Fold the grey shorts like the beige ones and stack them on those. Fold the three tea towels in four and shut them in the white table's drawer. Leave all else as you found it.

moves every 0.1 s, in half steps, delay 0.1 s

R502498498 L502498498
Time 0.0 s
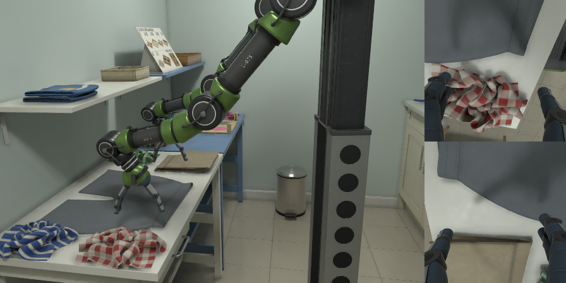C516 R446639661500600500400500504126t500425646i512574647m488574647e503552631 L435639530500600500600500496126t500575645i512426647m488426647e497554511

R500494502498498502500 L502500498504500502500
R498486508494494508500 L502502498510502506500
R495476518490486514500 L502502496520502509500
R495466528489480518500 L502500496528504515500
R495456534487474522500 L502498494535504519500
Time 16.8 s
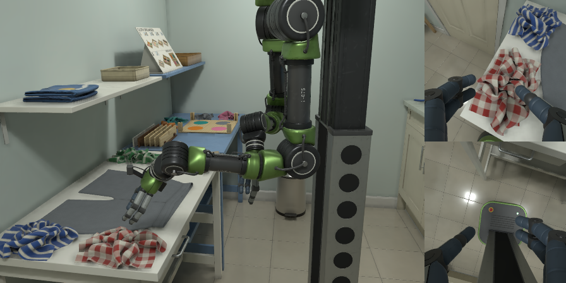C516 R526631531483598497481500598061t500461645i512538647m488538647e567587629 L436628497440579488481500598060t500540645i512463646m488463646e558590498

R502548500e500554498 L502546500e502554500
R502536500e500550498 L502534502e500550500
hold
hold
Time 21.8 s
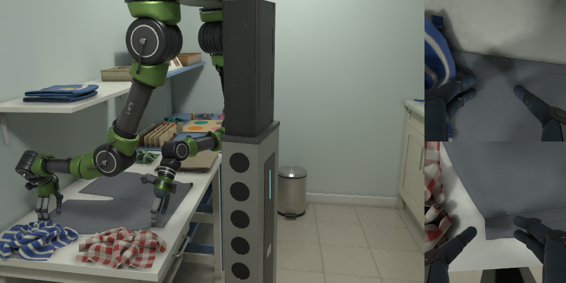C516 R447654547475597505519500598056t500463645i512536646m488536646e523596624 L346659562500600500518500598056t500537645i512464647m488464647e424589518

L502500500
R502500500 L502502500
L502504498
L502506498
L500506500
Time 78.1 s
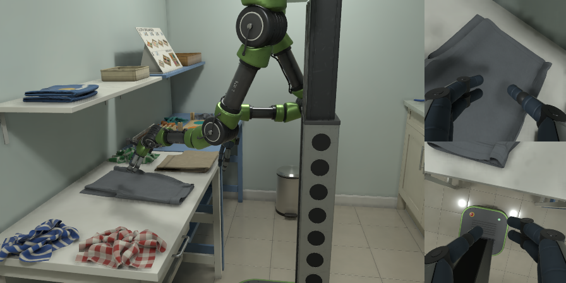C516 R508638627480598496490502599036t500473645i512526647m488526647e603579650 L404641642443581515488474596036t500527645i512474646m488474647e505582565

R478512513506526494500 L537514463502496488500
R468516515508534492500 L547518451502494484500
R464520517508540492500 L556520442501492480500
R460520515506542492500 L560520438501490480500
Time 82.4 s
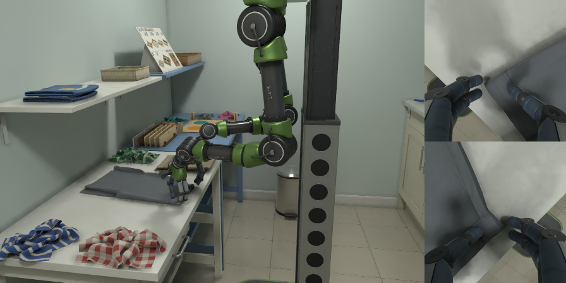C516 R472658629491600502585507552038t500472645i512527647m488527647e576589651 L460658588491600502440493579038t500528645i512473647m488473646e550590532

hold
hold
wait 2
R502502500 L502500500
R502504500 L502502500
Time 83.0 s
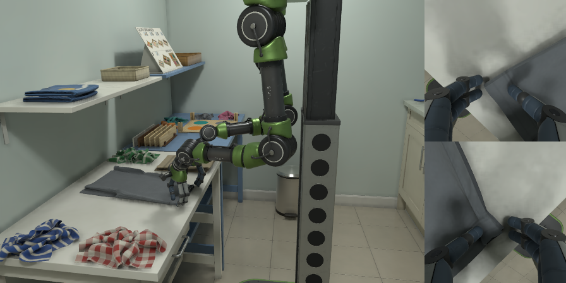C516 R472659629491600502585507552038t500472645i512527647m488527647e576589651 L460659588491600502440493579038t500528645i512473647m488473646e550590532

R502506500 L502504500
R502506498 L502506500
R502508498
R502508500
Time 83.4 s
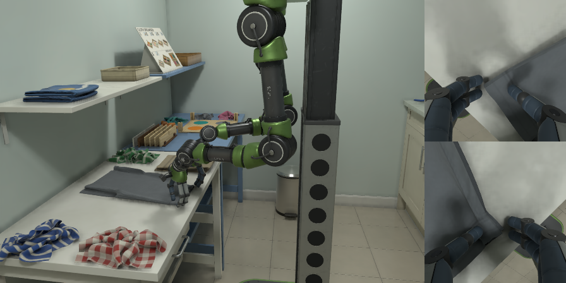C516 R472660629491600502585507552038t500472645i512527647m488527647e576589651 L460660588491600502440493579038t500528645i512473647m488473646e550590532

R502506500 L500502500t500501501
L500504500
R500504498t500504499i500496499m500497499 Lt500495499i500504499m500504499
R498504498t500511497i500491498m500492498 L498504502t500497500i500504500m500503500
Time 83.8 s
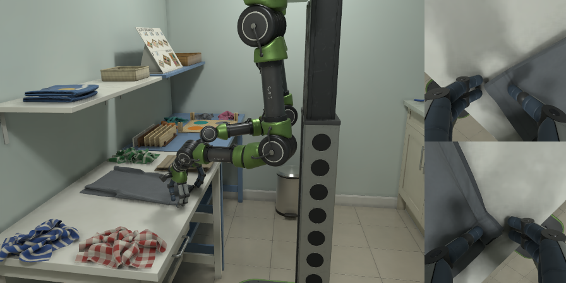C516 R472660629491600501585507552038t500472645i512527647m488527646e576589651 L460660588491600502440493579037t500527645i512473647m488473646e550590533

R496504496t500518494i500486496m500486496 L498504504t500495499i500504499m500503500
Rt500519493i500485495m500485496 L498504504t500488497i500508498m500508498
R498502496t500519493i500485495m500485496 L500502504t500500501i500501500m500500501
R498502498t500515494i500487496m500487496 L500502502t500494499i500505499m500505499
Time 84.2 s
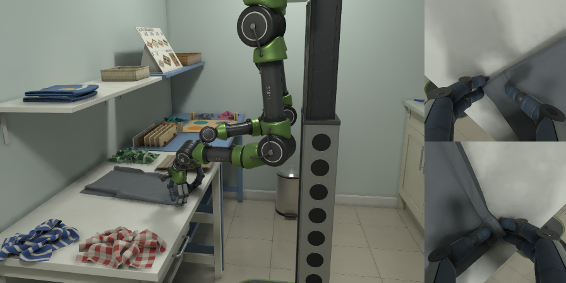C516 R471660629491600502585507552007t500489639i512513642m488513643e575589651 L459660589491600502440493579024t500520644i512479645m488479645e549590533

R496502496t500509497i500491498m500491498 L500502504t500486495i500512497m500512497
Rt500505500i500494500m500495500 L498504504t500477489i500519493m500519493
R496502496t500503501i500496500m500496500 L498502504t500479490i500517494m500517494
R496504498t500505499i500494499m500495499 L496502504t500485494i500512496m500512496
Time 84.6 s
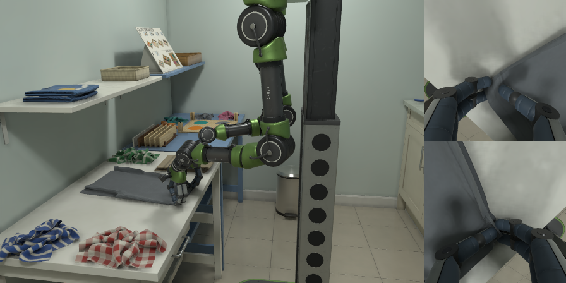C516 R471661628491600501585507552000t500494640i512508643m488508643e574590651 L459661590491600502440493579000t500507639i512491642m488491642e549590533

R496504498t500505499m500495499 Li500511497
R496504498t500506498i500493498m500494498 L496502504m500509497
R496504496t500513494i500488495m500488495 L496502504t500487494i500513495m500510496
R494504496t500514493i500486494m500487494 L496504506m500511496
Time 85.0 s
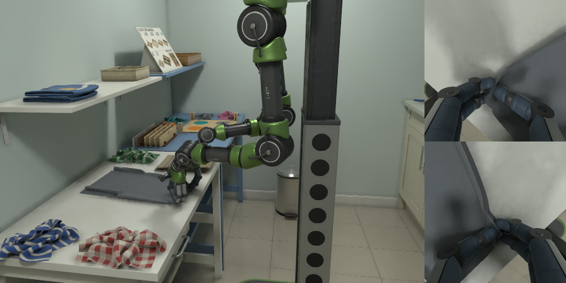C516 R470661628491600502585507552000t500495640i512509644m488509644e573590651 L458661590491600502440493579000t500506640i512491643m488493643e548590534

L496504504i500514495
Ri500486494m500486494 Lt500487494
Lt500486493
R500506500 L500504500i500515494m500511495
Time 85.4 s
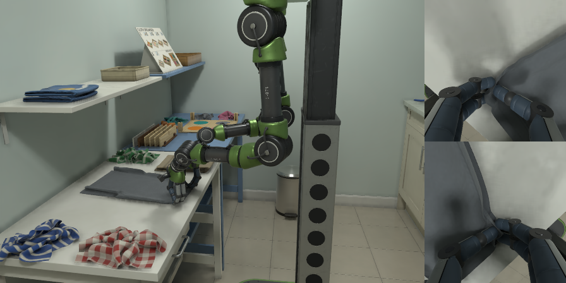C516 R469661627491600502585507552000t500495640i512508644m488508644e572590651 L458661591491600502440493579000t500505640i512491644m488493643e547590534

Lm500512495
R500504500
hold
Lt500485493
Rt500514493i500486494
Li500516493
Lt500485492
hold
R498498500 L500500500
R498488500 L500488500
R496472502 L498472500
R494452502i500485494 L498452500m500513494
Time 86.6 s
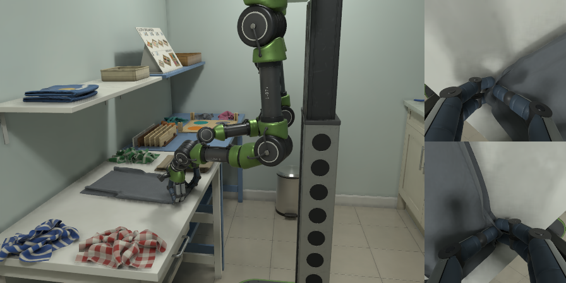C516 R469660627491600502585507552000t500495640i512508644m488508644e572590651 L458660591491600502440493579000t500505641i512491645m488493644e547591534

R492438502 L496438502500502500500
R490432502500502498500i500485493 L494432502
R488432502t500515492m500486493 L492432502
R484432504 L488432502
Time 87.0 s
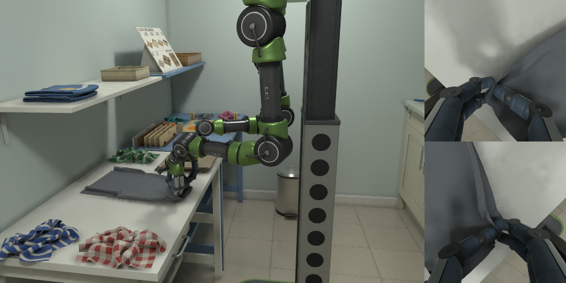C516 R467650628492600502585506552000t500495641i512508645m488508644e572590651 L457650591491600502440493580000t500505641i512491645m488494644e547591534

R482432505 L486432502
R482432505 L484432502
R482434505 L484432502
R484434504 L486432502
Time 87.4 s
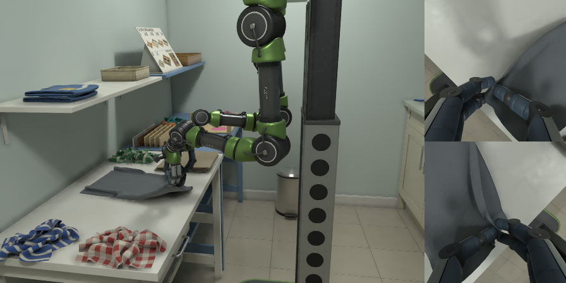C516 R464639629492600502586506551000t500495641i512508645m488508644e568590650 L454639592491600502440493580000t500505641i512491645m488494644e544591536

R486438502 L488438502498500498500i500517492
R488448502 L490450502
R492464502 L494466500
L498482500500500500500
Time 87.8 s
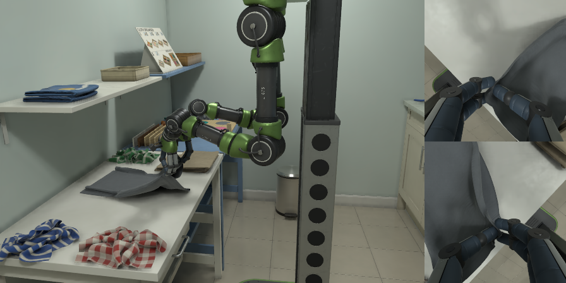C516 R461629629492600502586506551000t500495641i512508645m488508644e565591649 L452629592492600501440494580000t500505641i512491645m488494644e541591538

R500492500
L502496500
hold
hold
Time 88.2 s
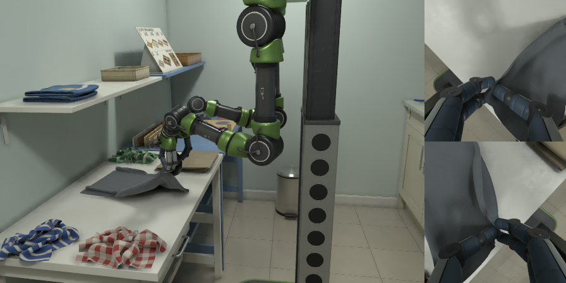C516 R461627629492600502586506551000t500495641i512508645m488508644e564591649 L451627593492600501440494580000t500505641i512491645m488494644e541591538

R506508498 L504508498
R510520498500498498500 L508520498
R516536496500498496500 L514536496
R520546495500500494500 L518548495
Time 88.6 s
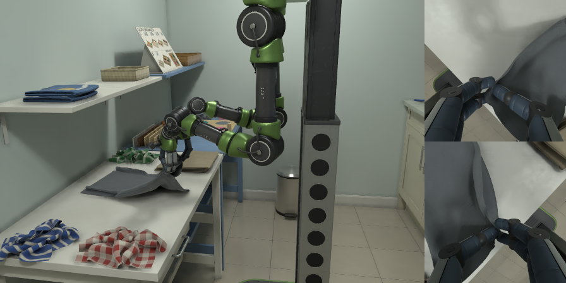C516 R462630629493600502585505552000t500495641i512508645m488508644e565591649 L452630592492600501440494580000t500505641i512491645m488494644e542591537

R524552495498500494500 L522556495
R524554495498500494500 L522558495
R524556495498500494500 L522558497502500502500
R524556493500498494500 L522560495
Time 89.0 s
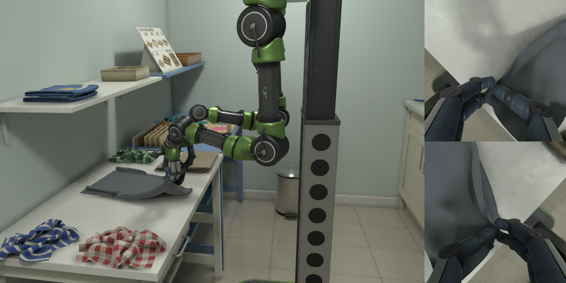C516 R466639628497600501586502552000t500495641i512508645m488508644e568590650 L455640592492600501440494580000t500505641i512491645m488494644e546591535

R522554493500498494500 L518560495
R520550495498496494500 L516560496
R516548496498494492500 L514560496
R512546498498492492500 L512560498
